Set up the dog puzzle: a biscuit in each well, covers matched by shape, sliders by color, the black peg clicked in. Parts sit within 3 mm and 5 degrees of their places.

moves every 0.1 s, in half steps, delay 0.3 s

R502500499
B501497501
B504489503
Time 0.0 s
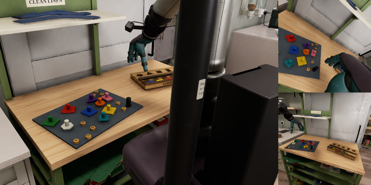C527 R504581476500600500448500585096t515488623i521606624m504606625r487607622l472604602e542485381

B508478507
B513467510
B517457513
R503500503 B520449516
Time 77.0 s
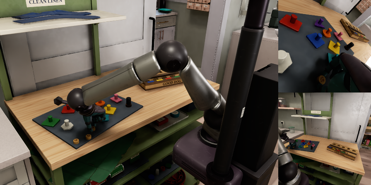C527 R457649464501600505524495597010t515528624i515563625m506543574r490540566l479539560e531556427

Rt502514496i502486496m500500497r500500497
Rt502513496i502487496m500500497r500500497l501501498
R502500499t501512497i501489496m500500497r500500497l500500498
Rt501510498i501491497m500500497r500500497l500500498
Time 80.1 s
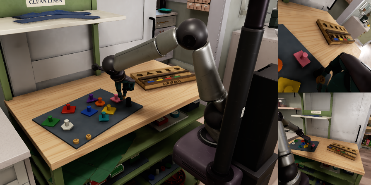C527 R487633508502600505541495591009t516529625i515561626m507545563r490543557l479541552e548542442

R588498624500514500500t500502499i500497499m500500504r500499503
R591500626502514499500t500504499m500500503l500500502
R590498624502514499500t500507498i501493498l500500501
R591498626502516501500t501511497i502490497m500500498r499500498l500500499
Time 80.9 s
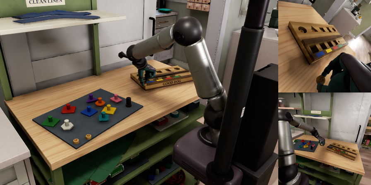C527 R515633547503600504555495583008t516530624i516562625m507544569r490541561l478540555e546543455

R591498626502514499500t501508498i501491497m500501498r500501498l500501498
R590500624502514499500t500506499i500493498r500501499l500500499
R587502618502512501500t500505499i500495498m500500501l501499500
R580506610501510502500t500504499i500496499m500499502r500500502l501499502
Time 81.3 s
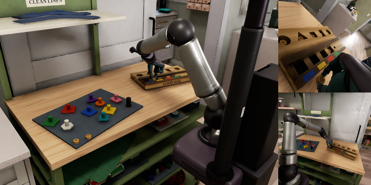C527 R530633569503600503563495577008t516530624i516561626m507544564r490542557l478542552e543547467

R566514589t500503499i500497499m500499504r500499503l501499503
R548524563500504500500t500504499r500499503
R528524538t500505499r500499502
Rt501507499i501494499
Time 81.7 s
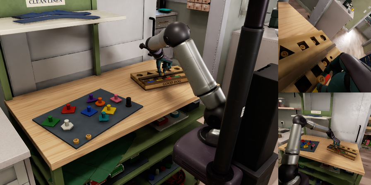C527 R543634587503600503568495573009t516529624i515562626m507544565r490542558l479541553e542552480

R506508505t501508498i501492498m500500499r500500499l500500499
Rm500501498r500501498
Rt500505499i501494498
Rt500503499i501495498m499500500
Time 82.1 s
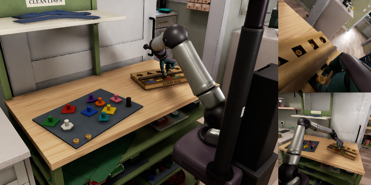C527 R547637594503600503569495572008t516530624i515562626m507544568r490541560l479540555e542556488

Ri501496499m500499502r500500501l500500501
Rt500504499r500499502
Rt501509498i501492498m500500501
Rt501511497i501490497m500501498r500500499l500500499
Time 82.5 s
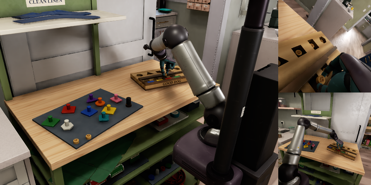C527 R548637594503600503569495572009t516529624i515562625m507544566r490542559l478540554e542556488

Rm500500497r500501497l500501498
Rt500508498i501491498m500500497
Ri501492498m500501498l501501498
Rr499501499
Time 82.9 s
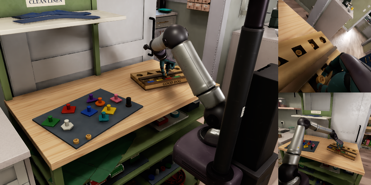C527 R548637594503600503569495572008t516530624i515561626m507544566r490541559l478541554e542556488

Rt500506499i501494498
R500498500t501504499i501495498m500499502r500500501l500499501
Rt500503499i500497499m500499503r500499502l500499502
R502508499m500499504r500499503l500499503
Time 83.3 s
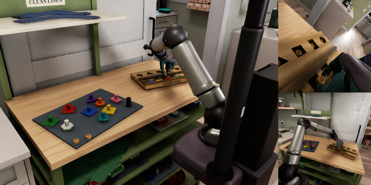C527 R548637594503600503569495572008t515530624i515562626m507545564r490543557l479542552e542556488

R501520498t501508498i501493498
R501526498t501511497i502489497m500500499r500500499l500500499
R501526498t500508498i501492498
R502520499t500502500i500498500m500500499r500500499l500500499
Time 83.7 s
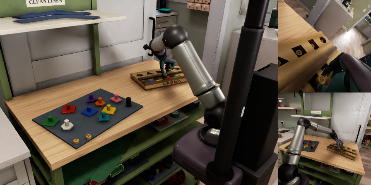C527 R547638594503600503569495572009t515529624i515562626m507544567r490542560l478541554e542556488

Rt500498500i500502500m500500501r500500501l500500501
Rt500496500i500504500
hold
Ri499503500m500500501
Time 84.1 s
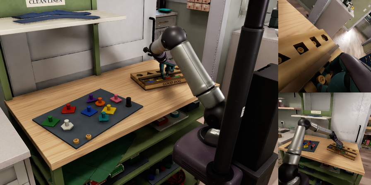C527 R547642594504600503569495572009t515529624i515562626m507544566r490542559l478541553e540557489

Rt500501500m500499503r500499503l501499502
Rt500501500m499500505r500499505l501498503
Rm499500505r500499505
R501496498t500498500i500503499m500500502r500500502l501499502
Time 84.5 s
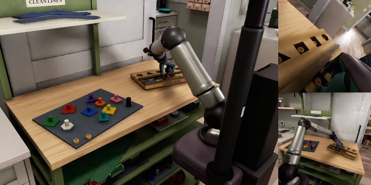C527 R547642594503600503569495572014t515526624i515566626m507544568r490542560l478541554e540558489

R501482498m500500502r500500502l500500502
R498464494i500502500
R481446476500494500500t500499500
R459440454500488500500m500500501l500500501
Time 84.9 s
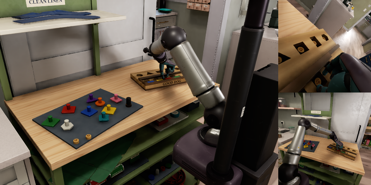C527 R547642594503600503569495572015t515526624i515568625m506543572r490540565l479538558e540558489

R434452425500478500500
R416468406500472500500
R406484392500462500500
R400492387500458500500
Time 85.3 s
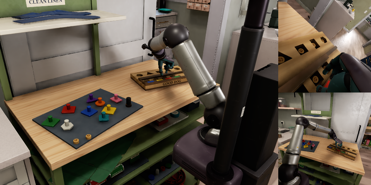C527 R544635590503600504566495575017t515525624i515570625m506543574r490540566l478539559e542554485

R399496384500452500500e537458420
R401498383500452500500
R403500381500450500500
R405500380498452501500
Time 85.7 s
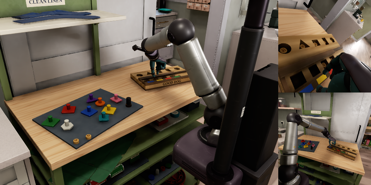C527 R531632576503600504553495585017t515525624i515570625m506543574r490540566l478539559e544547471

R406500377498452501500
R408500377499452502500
R412500376501450502500
R414498375501450502500
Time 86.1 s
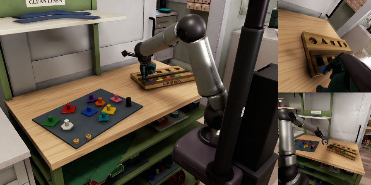C527 R513632556502600505526495596017t515525624i515570625m506543574r490540566l478539559e550542460

R417498372500450500500
R418498370498450501500
R422500369498452501500
R424498368498452501500
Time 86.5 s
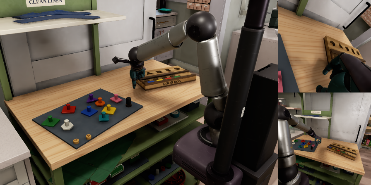C527 R499632536500600506500494600017t515525624i515570625m506543574r490540566l478539559e557539453

R427498365500452500500
R429498364500450500500
R433498363500450500500
R435500363498450501500
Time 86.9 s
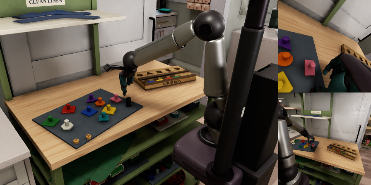C527 R487632519499600505477495597017t515525624i515570625m506543574r490540566l478539559e562537449

R436498360498450501500
R438498360498452501500
R440498359500452500500
R442500359500452500500
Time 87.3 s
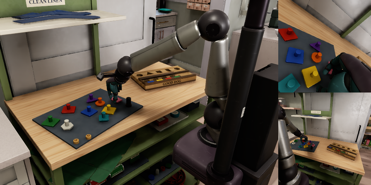C527 R474632495498600505449495586017t515525624i515570625m506543574r490540566l478539559e565536447

R444504358498454501500
R447508361498456501500
R453524374499464502500
R461540395499472502500
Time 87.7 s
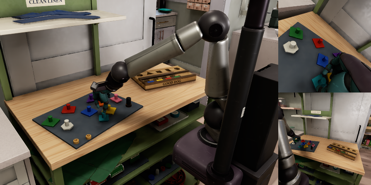C527 R465632473497600504428495570017t515525624i515570625m506543574r490540566l478539559e564536445

R475550428
R486550458500490500500
R495536483
R500520494
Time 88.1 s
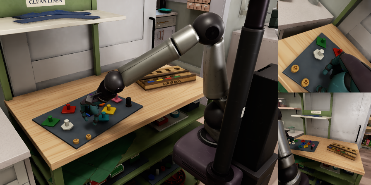C527 R457636453496600503416495555017t515525624i515570625m506543574r490540566l478539559e560538443

hold
hold
hold
hold
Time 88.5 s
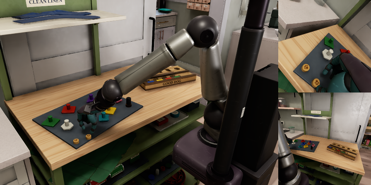C527 R455642450496600503415495552017t515525624i515570625m506543574r490540566l478539559e555540440

hold
R502498501
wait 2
R504510501
R504522501
R504532501
R504534501
R504530501
R502522501t500504500i500494500
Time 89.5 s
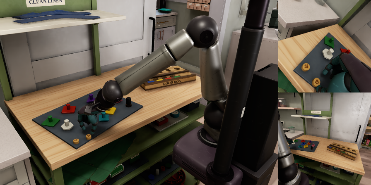C527 R456643450496600503415495552017t515525624i515570625m506543574r490540566l478539559e554540440

R502514499
Rt500504500i500494500
R502504501t500503500
Rt500501500
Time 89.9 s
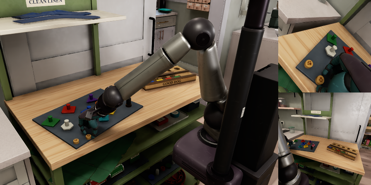C527 R456648450496600503415495552016t515525624i515569626m506543574r490540566l478539559e552541438

R502500501t501509497i502488496m500500499r500500499l501501499
Rt502520494i504478492m500500497r500500497l501501497
Rt502523492i504476490
Ri504478491m500500497r500500497l501500497
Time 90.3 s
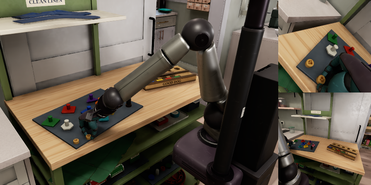C527 R456649450496600503415495552009t515529624i515564626m506543574r490540566l478539559e551542437

Rt502519494i504481493m500500497r500500497
Rt501511497i502490497m500500497l500500498
R502496499t501506498i499493498m500500497r500500497l500500498
R502480501i499494498m500500497l500500498
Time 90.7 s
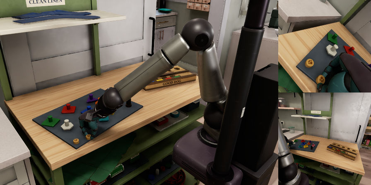C527 R456649450496600503415495552006t515531624i515560625m507543572r490540563l479540557e551542437

R504460505t502506499m500500497r500501497l500501498
R504434522500496500500i500495499m500500497
R508416543500492500500t501508498i500494498m500501498l500501499
R515420579500488500500t501508498r499501499l500501499
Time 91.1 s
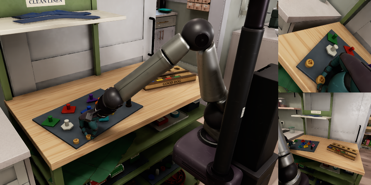C527 R456649450496600503415495552008t515529624i516561625m507543567r490540560l479540554e551541438

R522436612498486501500
R527460636498484501500t501505499i501494499
R529478650500484500500t501506499r500501500
R532490653501482502500i501493498
